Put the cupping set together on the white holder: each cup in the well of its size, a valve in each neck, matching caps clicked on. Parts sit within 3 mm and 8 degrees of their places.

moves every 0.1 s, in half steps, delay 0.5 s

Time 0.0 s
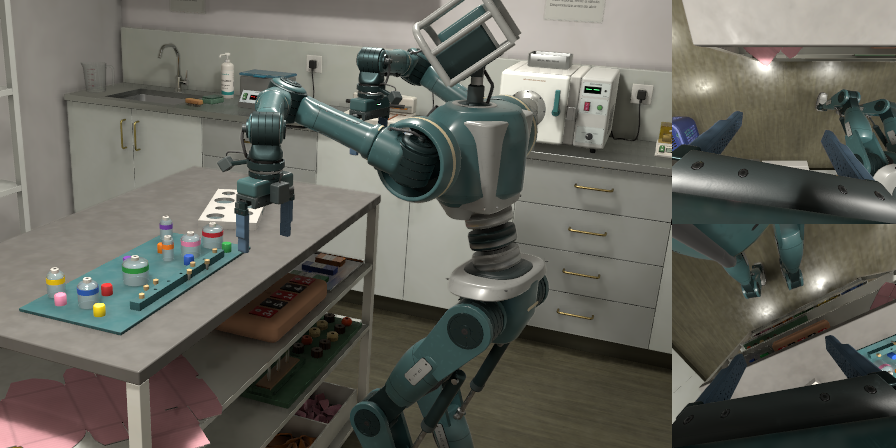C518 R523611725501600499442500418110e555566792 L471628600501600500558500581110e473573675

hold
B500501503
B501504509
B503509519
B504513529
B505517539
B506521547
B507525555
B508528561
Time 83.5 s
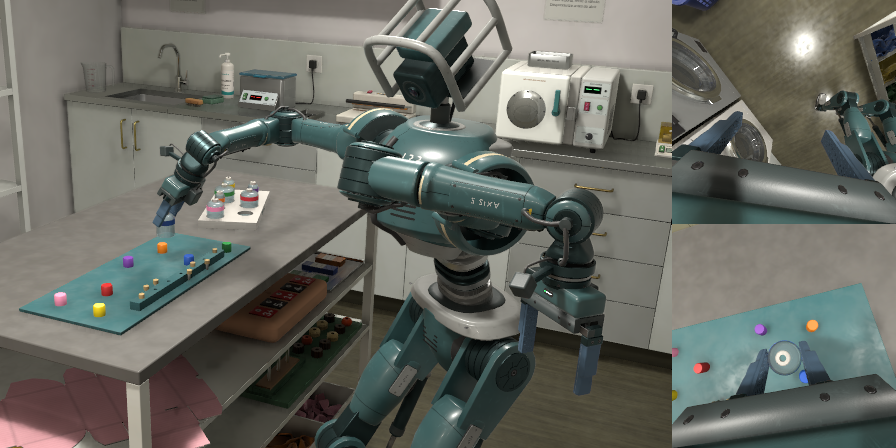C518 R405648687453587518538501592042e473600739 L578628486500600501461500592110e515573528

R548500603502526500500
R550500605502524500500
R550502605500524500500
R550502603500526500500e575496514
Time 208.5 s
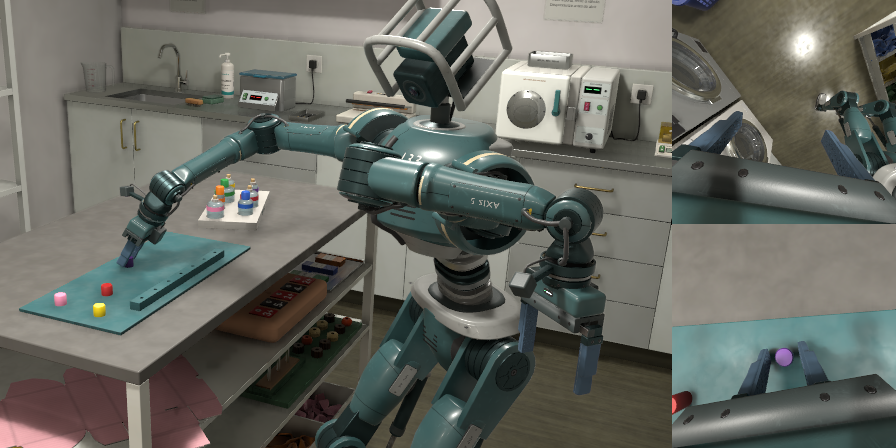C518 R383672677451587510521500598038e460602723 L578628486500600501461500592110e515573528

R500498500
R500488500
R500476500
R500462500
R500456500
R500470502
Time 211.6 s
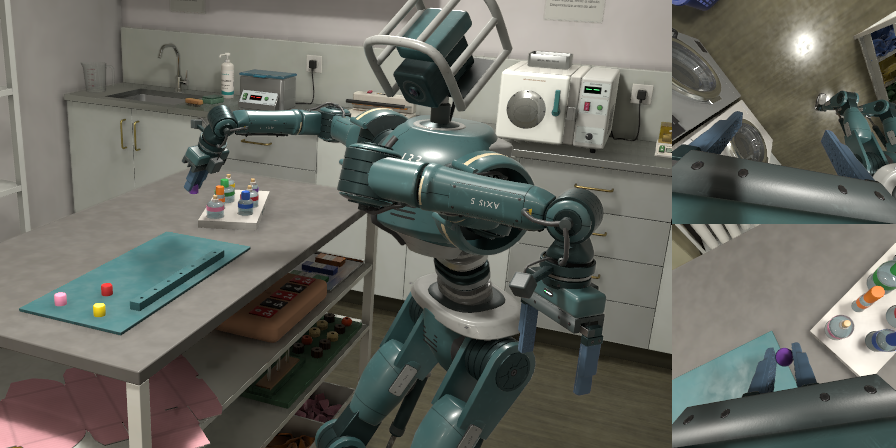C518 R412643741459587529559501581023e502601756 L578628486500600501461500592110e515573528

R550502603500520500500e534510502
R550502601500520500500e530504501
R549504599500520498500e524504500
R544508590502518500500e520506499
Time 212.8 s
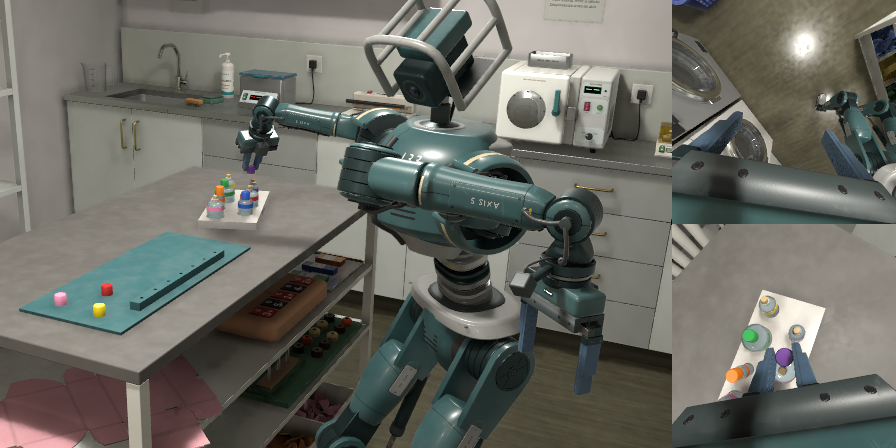C518 R441645803475587543587501550023e527606759 L578628486500600501461500592110e515573528

hold
R498502500
hold
hold
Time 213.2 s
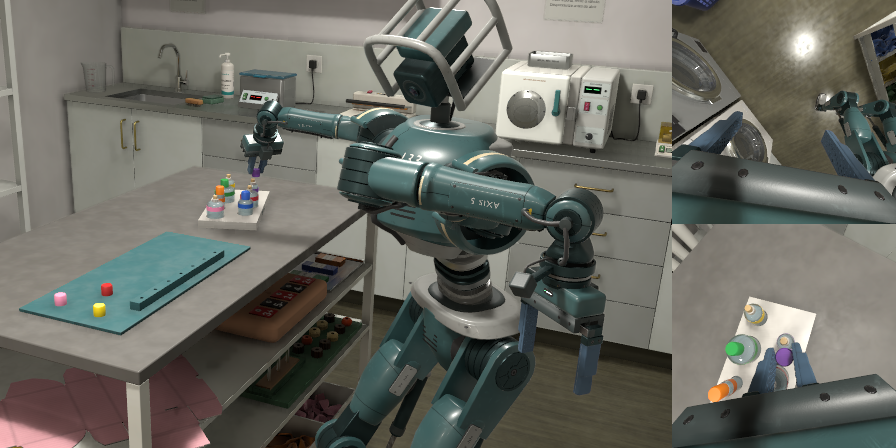C518 R444649808476586545588500547023e528607759 L578628486500600501461500592110e515573528

hold
R492502513
R485504528
R485506528
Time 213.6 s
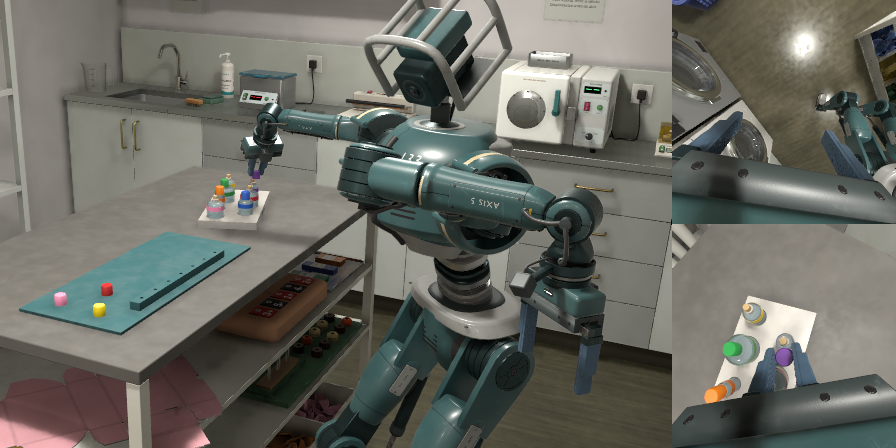C518 R444650808476586545588500547023e528607759 L578628486500600501461500592110e515573528

R491508517
R497514508
R500520502
R500520500
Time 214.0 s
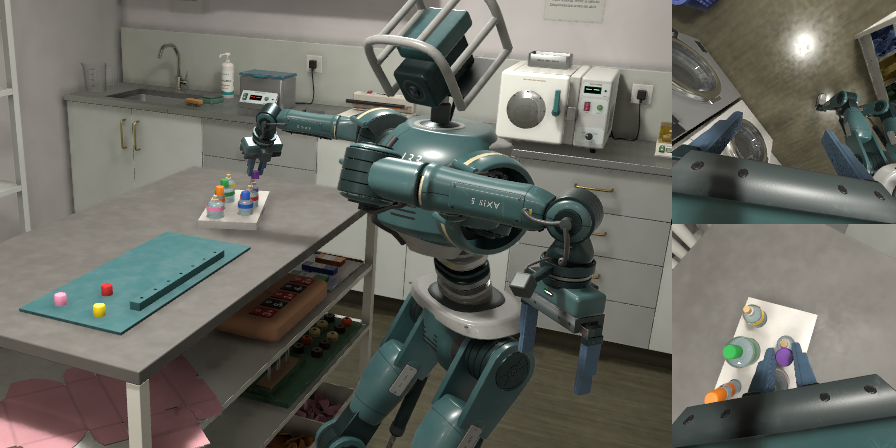C518 R443651810476586544588500547023e527607759 L578628486500600501461500592110e515573528

R500518500
R500520500e498508500
R502530500e498510500
R500526502e498506500
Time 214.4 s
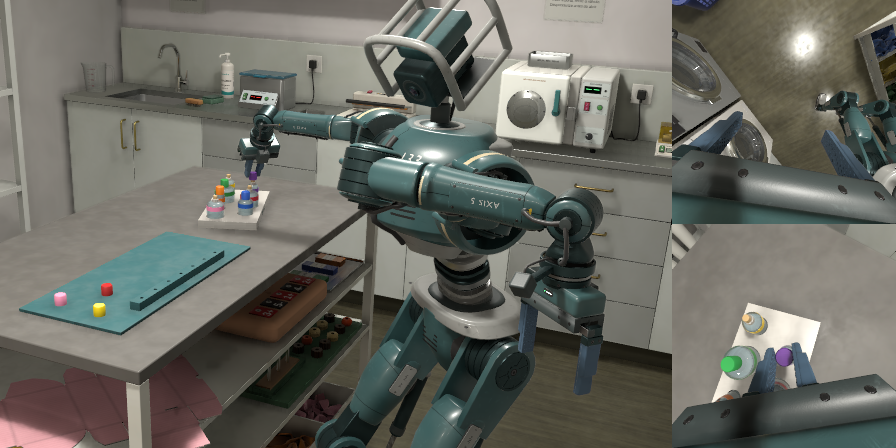C518 R441653813476586545588500547023e523606759 L578628486500600501461500592110e515573528

R500532500e496506499
R500534500
hold
R502522502
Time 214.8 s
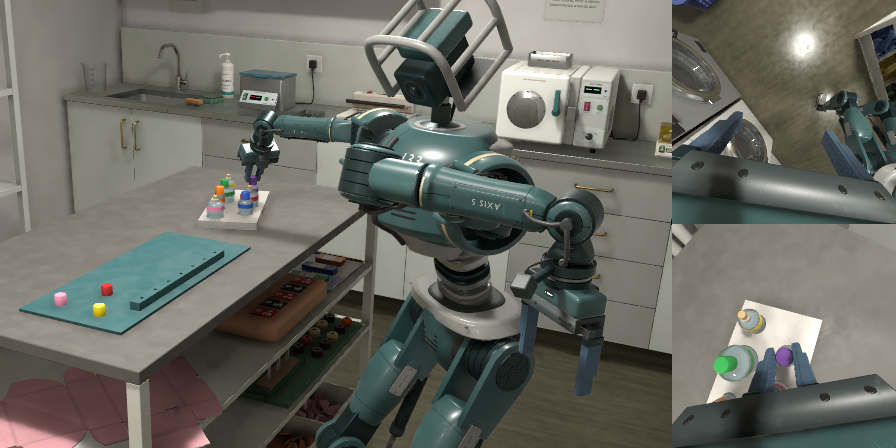C518 R441657813476586545588501547023e523607759 L578629486500600501461499592110e515573528

R502510502
R500500502
R500492500
R500490500
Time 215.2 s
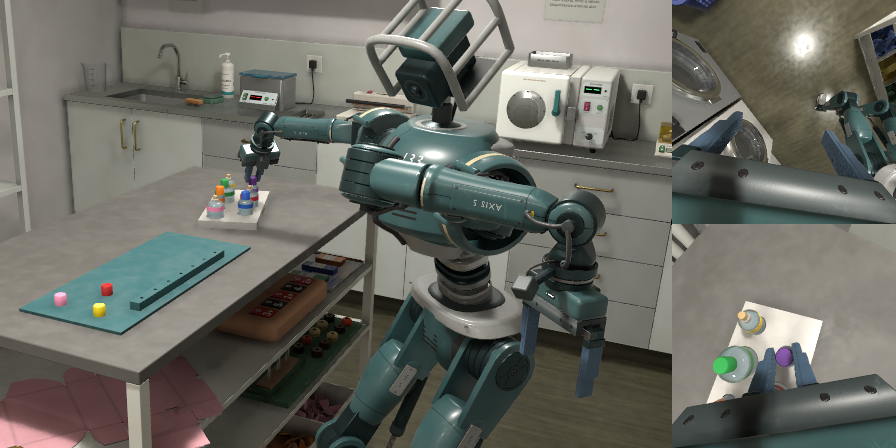C518 R441657813475585546588501547023e523607758 L578629486500600501461499592110e514573528

hold
R500498500
hold
hold
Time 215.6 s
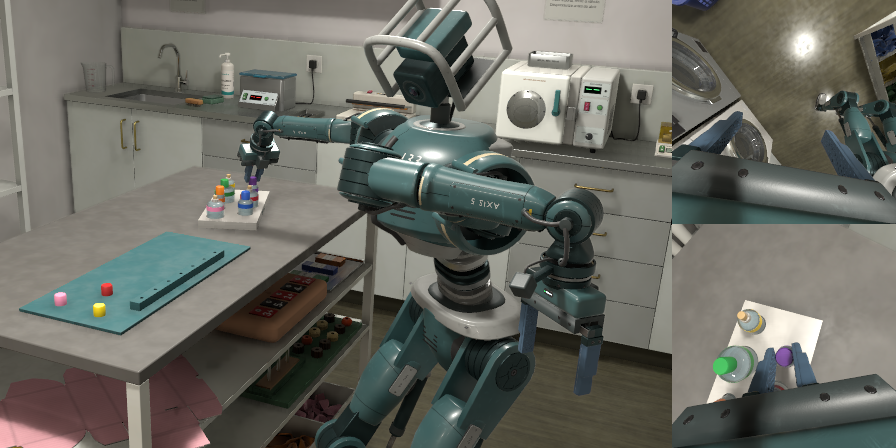C518 R441657813476586545588501547023e523607758 L578628487500600501461500592110e515573528

R500506500
R500512500
R500510500
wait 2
R500504500498500498516
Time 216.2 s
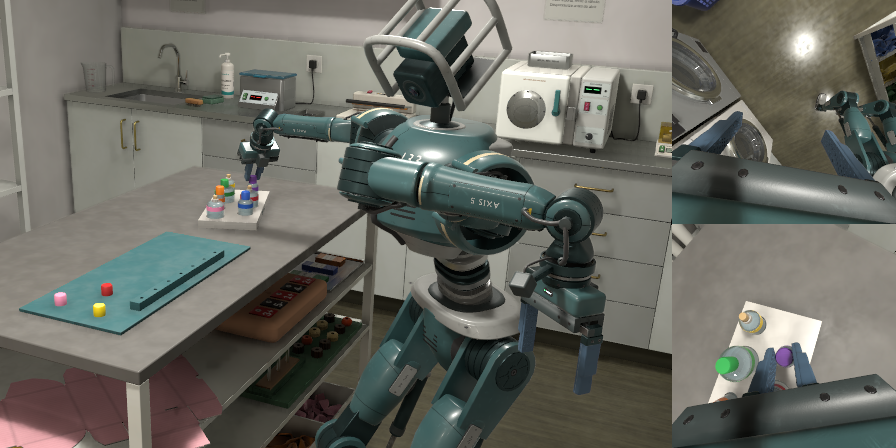C518 R441656813476586545588501547023e523607759 L578628486500600500461500592110e515573528

hold
R500502500500500500500
hold
hold
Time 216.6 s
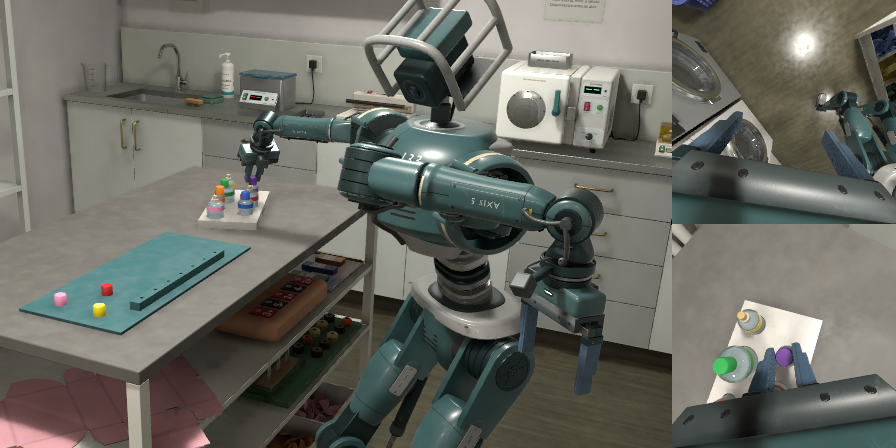C518 R441657813476586545588501547023e523607758 L578628486500600501461500592110e515573528

hold
hold
hold
R502484500
